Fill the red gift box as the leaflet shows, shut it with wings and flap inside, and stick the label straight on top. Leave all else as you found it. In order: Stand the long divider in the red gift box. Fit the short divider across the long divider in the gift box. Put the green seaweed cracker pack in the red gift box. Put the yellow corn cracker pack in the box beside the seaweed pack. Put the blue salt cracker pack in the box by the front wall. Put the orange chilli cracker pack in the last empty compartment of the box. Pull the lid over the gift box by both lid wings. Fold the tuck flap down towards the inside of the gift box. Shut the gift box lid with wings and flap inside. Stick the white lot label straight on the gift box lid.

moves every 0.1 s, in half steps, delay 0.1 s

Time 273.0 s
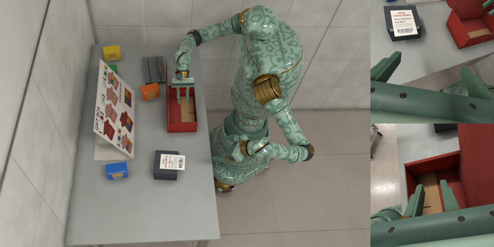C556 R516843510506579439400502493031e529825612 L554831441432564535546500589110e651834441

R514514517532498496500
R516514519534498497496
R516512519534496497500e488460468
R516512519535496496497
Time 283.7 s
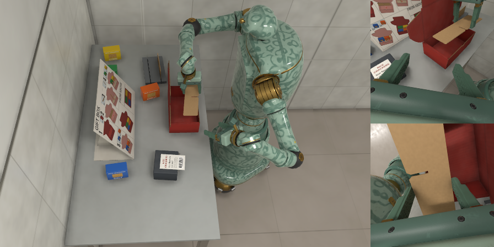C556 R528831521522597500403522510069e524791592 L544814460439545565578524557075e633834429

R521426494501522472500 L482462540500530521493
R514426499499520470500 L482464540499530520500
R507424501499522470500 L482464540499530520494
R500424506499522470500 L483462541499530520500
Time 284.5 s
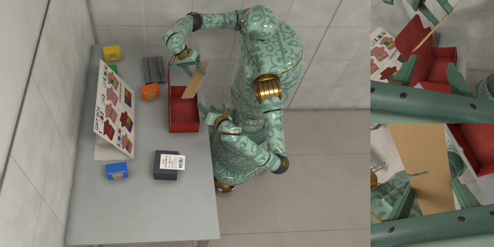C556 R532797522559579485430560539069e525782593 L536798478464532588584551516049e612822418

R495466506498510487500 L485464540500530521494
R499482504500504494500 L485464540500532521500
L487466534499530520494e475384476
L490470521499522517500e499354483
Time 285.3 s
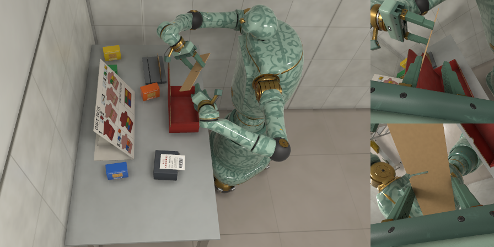C556 R531791523565574481437566542069e525781593 L530785491493529596568571484037e601777413

R500498500 L498490509500508506497
hold
L502498501
hold
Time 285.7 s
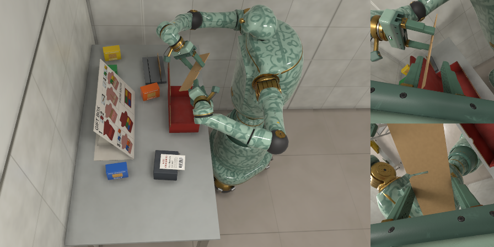C556 R530791523565574481438566542069e525781593 L529784493496528596565574481034e599773414

hold
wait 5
L503498500
hold
hold
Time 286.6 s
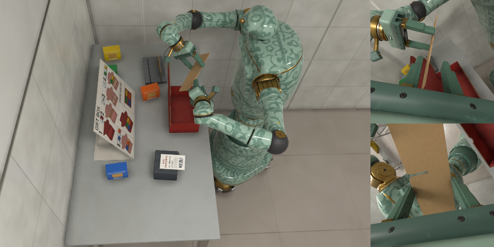C556 R530791523565574481438566542069e525781593 L529784493496528596565574481034e599774414

hold
L493508515500500500493
L485516530499498502486
L483518535
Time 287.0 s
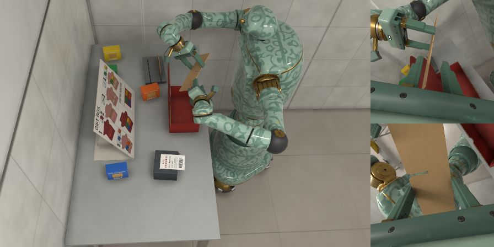C556 R530791523565574481438566542069e525781593 L528785496496529596565574481020e597771415

L484516531499498502494
L488516526
L492514522
L494508513
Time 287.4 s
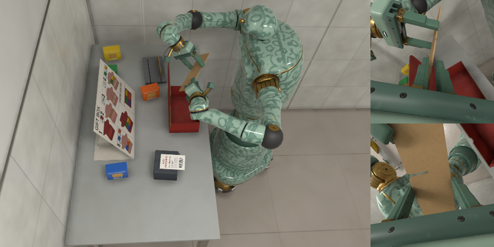C556 R530791523565574481438566542069e525781593 L524789502495529596565574481014e592768417

hold
hold
hold
L502498501500500500486
hold
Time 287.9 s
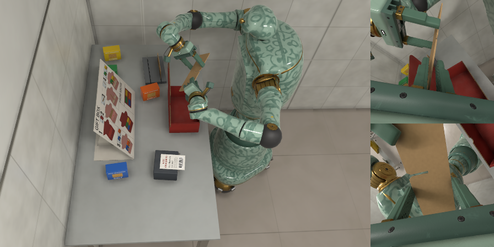C556 R530791523565574481438566542069e525781593 L524789503495529596565574481012e591767417

hold
hold
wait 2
R503500500500500500516
hold
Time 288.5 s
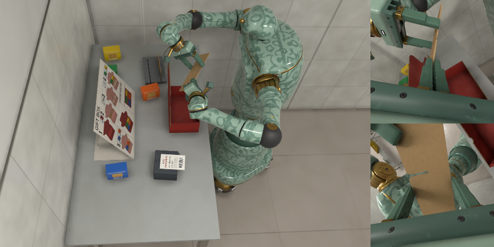C556 R531791523565574481438566542080e525781593 L524789503495529596565574481002e591767418

hold
hold
R495492503
R485480505
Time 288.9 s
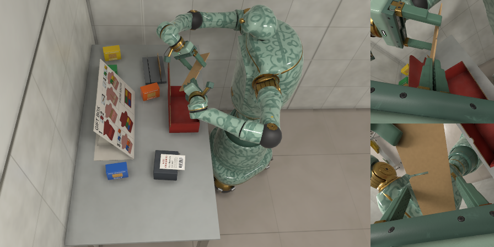C556 R530790523565574481438566542085e525780593 L524789503495529596565574481002e591767417

R473474513499500504490
R462474523497498510500
R458488530494494519476 L503502497501498498500
R463512537494492526500 L505506494502494491500
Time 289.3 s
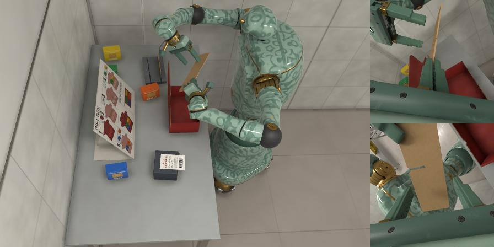C556 R522786528560578480432562539054e526772595 L524790503494529596565574482002e592768417

R465532547492488528487 L508510491506488484500
R462544560492484528500 L509514489508484478500
R457550569496480526495 L512516486509482474500
R456552573499478523500 L513518485509480474500
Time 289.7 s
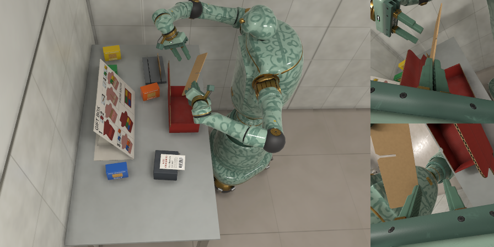C556 R513795540545588482417548527036e524774608 L526793500487524596578563494002e597774414

R456552573500478518500 L511520483508480475500
R455552574501478514500 L510520485508482475500
R455554574503478515500 L508526491506482471500
R456556573503478515500e501518543 L504534495502484470500e513596500
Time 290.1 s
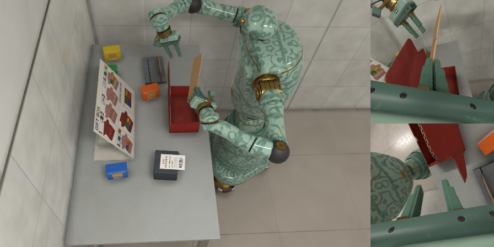C556 R502807556536593489408537511036e524775620 L528798497478522595588546510002e604795412

R459560570504478517500 L497544500496486471500e504522501
R459564570504480520500 L489558509491488471500e491438498
R461568567505482522500 L481566516482494474500e461372506
R465574562503482524500 L472572523476500479500
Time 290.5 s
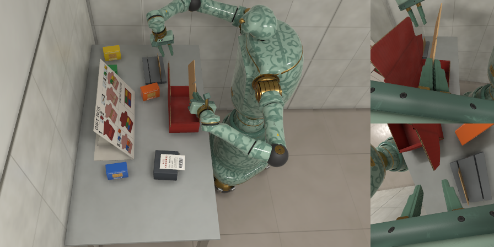C556 R493822572523597496403523497036e525781630 L526810498476533591595527516002e602785412

R468574556504484527500 L469576534473504479500
R470572551504486527500 L471574533472502481500
R478558539502488523500 L481564526476496482500
R487540528501492517500 L493550515483486480500
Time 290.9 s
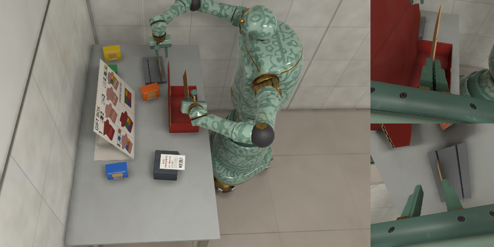C556 R486837583505600499401505486036e528790641 L519827505484553583598514510002e581766421

R493524518501496511500 L506536505487478481500
L513522498493474484500
R500500500 L514512496498476487500
L511506496498482493500
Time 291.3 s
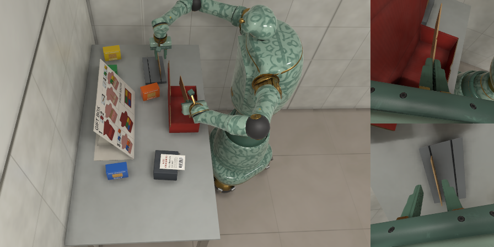C556 R485841585500600500401500484036e529792643 L521833506477560576596502527002e580761423

L508504497498490496500
hold
hold
hold
R500516500500498500500 L495512506
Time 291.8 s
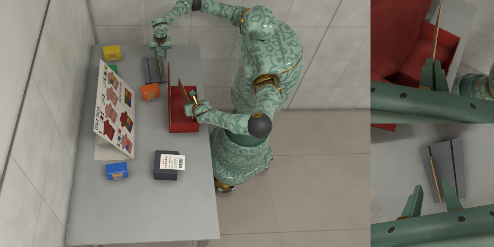C556 R484841585500600500401500484036e529791643 L522833505475561575595501532002e581760424

R499532502 L488524511500502500500
R497538503 L491530508
R497536503 L497528503
R500532503 L500526500500500500500
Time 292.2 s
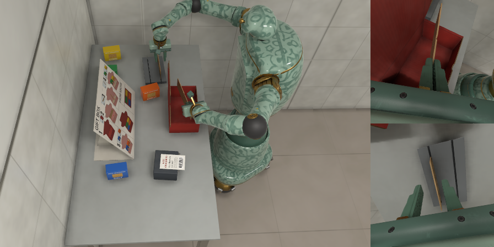C556 R484847585501600500401500483036e529796643 L520839507476562575595500531002e576764424

R502532501 L500526500500502500500
R499530502 L497526500500508500500
R500528500 L493524499500516500500
R500526500 L491524498500522500500
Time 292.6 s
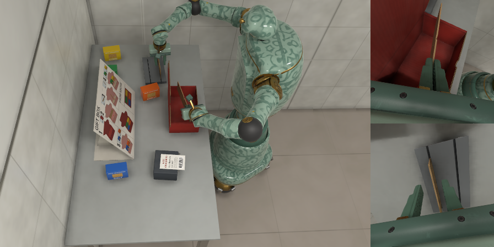C556 R484854585500600500401500483036e529799643 L519845507479562576597500526002e572769424

R502526501 L491526498500524500500
R502526501 L491524498500522500500
R500522500 L491522498500520500500
R501512498 L494524498500512500500
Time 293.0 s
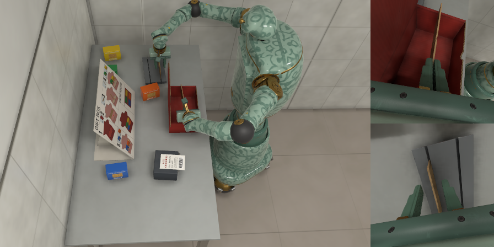C556 R483860585500600500401500483036e529803643 L517850506493562578600500509002e565774426

L498526499
R503498500 L503526500
L503524500
L501514498
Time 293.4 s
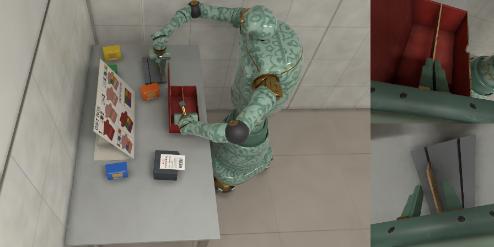C556 R484861585500600500401500483036e529803643 L517856506496562579600500505002e563778427

hold
hold
hold
hold
L502500501
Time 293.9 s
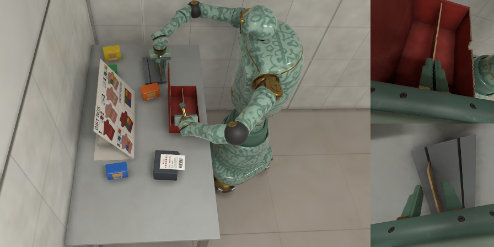C556 R484861585500600500401500483036e529803643 L517857506496562579600500506002e563779426

L502504501
L500508500
L500510500
L502510501499502502500
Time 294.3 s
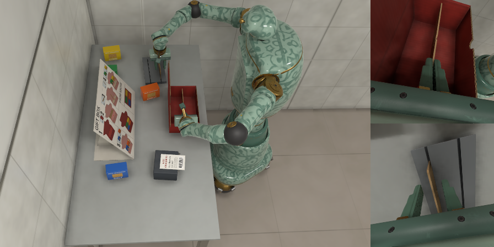C556 R484861585500600500401500483036e529803643 L517859506496562579600500505002e563780427

L502510501
L502510501
L500498500
hold
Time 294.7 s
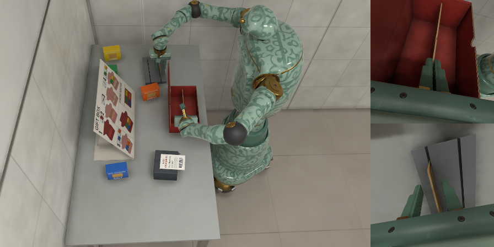C556 R484861585500600500401500483036e529803643 L517860506496562578600501505002e562780427

L502500501
hold
hold
hold
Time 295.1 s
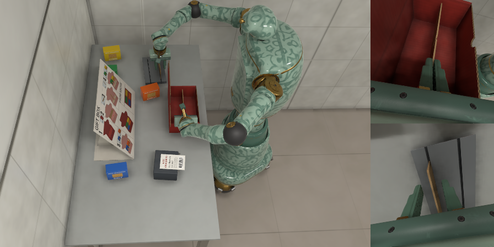C556 R484861585500600500401500483036e529803643 L517860506496562578600501505002e562780427

R500500500500500500464 L500500500500500500510
L501500498500500500506
L501498498
hold
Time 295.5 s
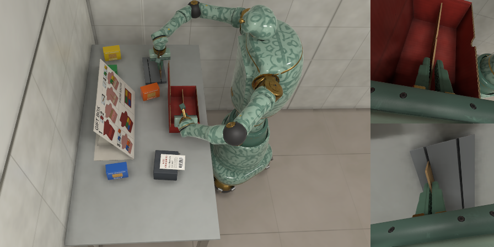C556 R483861585500600500401500483002e529803643 L517860506496562578600501505007e562780427

hold
hold
R503494500
R503474500
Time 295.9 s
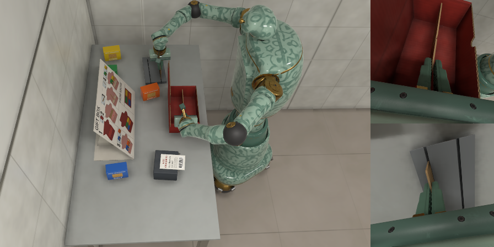C556 R483861585500600500401500483002e529803643 L517860506496562578600501505007e562780427

R503450500500498500500
R505432497500490500500
R508424494500478500500
R509424492500470500500
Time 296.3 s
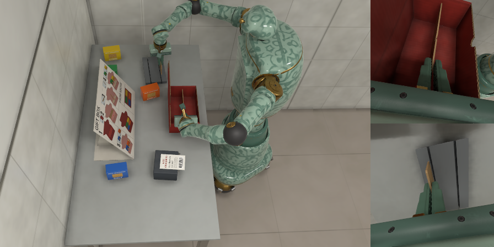C556 R485848584500600500403500475002e529794643 L517860506496562578600501505007e562780427

R512432492500466500500
R522444493501464498500
R531458492501464498500
R541474493498464499500
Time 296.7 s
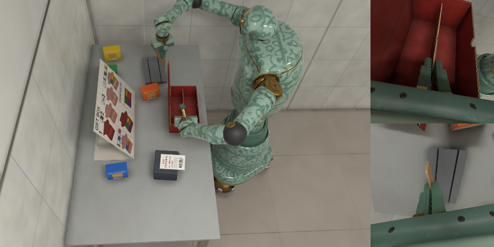C556 R489835583500600501414500450002e529786644 L517860506496562578600501505007e562780427

R552488494498464499500
R564502496498464499500
R572514496497464497500
R578524495498464496500
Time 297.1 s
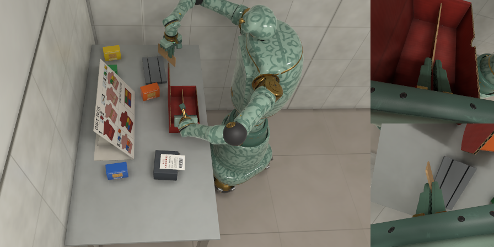C556 R502835582500600499431500427002e532785649 L517860506496562578600501505007e562780427

R580528492498466496500e508524518
R578524483497466497500
R576516473498464499500
R571502460500464500500
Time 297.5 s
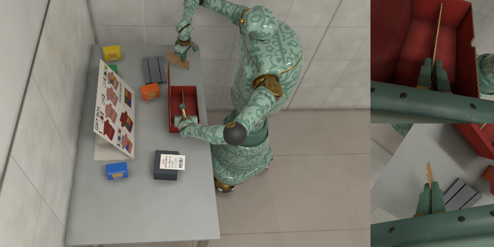C556 R519840579502600499454500411002e533789651 L517860506496562578600501505007e562780427

R564490447502464501500
R553474432500464503500
R545464420499466504500
R536462412500466506500
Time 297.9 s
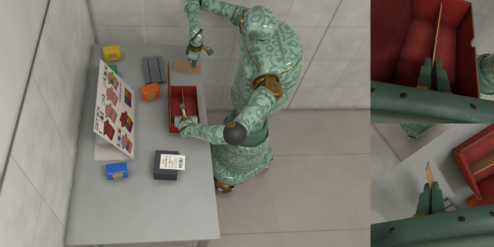C556 R532836565499600500479500402002e527785637 L517860506496562578600501505007e562780427

R528466408500464506500
R515478408500464503500e483484406
R506490410497464500500
R495504414498464499500
